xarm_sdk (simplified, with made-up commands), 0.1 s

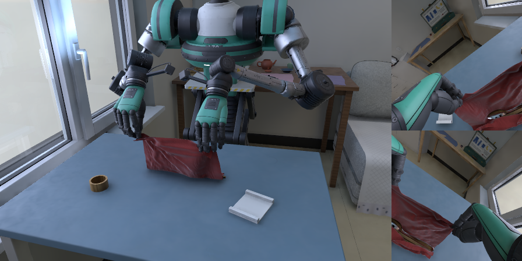R 490 -137 145, -1 5 -100, 100 0 -1, 0, tips 12 43 124, 18 51 126, 3 48 125, -12 47 121, -28 49 109. L 508 69 135, 0 -5 -100, -100 -1 0, 0, tips 15 -39 124, 23 -50 126, 4 -49 125, -12 -47 122, -28 -49 110. Base. Camera 1180 264 478, -88 -29 -39, -30 95 -3
right.set_servo_cartesian([489.9, -137.3, 145.4, -179.3, -2.9, 89.9])
right.set_gripper_position(0)
right.move_thumb(12.4, 42.9, 124.1)
right.move_index(18.2, 51.4, 125.7)
right.move_middle(3.5, 48.1, 124.6)
right.move_ring(-12.4, 47.1, 121.2)
right.move_little(-27.6, 48.9, 109.5)
left.set_servo_cartesian([507.8, 69.0, 135.2, 179.9, -2.6, -89.6])
left.set_gripper_position(0)
left.move_thumb(14.8, -39.0, 124.4)
left.move_index(23.0, -49.9, 125.6)
left.move_middle(4.5, -49.4, 124.8)
left.move_ring(-12.2, -46.8, 121.7)
left.move_little(-28.0, -49.0, 109.6)
base.move(0.0, 0.0, 0.0)

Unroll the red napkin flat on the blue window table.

right.set_servo_cartesian([494.1, -138.1, 157.1, -179.3, -2.9, 89.9])
right.move_thumb(17.8, 64.4, 114.5)
right.move_index(19.3, 36.3, 119.9)
right.move_middle(4.2, 44.1, 122.6)
right.move_little(-27.5, 48.9, 109.5)
left.set_servo_cartesian([507.2, 70.1, 148.2, 179.9, -2.6, -89.7])
left.move_thumb(17.7, -61.2, 115.4)
left.move_index(19.2, -37.3, 120.3)
left.move_middle(4.9, -45.3, 122.3)
left.move_ring(-12.2, -47.5, 121.7)
left.move_little(-27.8, -49.4, 109.6)
base.move(0.1, -0.1, 0.0)
